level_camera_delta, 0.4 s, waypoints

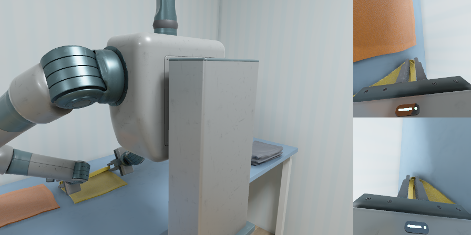R -331 527 1185, -60 50 62, 34 87 -36, 18. L -509 527 1008, -60 50 63, -34 -87 36, 18. Base. Camera 563, 0 22 98, 100 -1 0

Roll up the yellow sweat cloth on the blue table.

R513500513500500500500 L487500487500500500500 B500500500
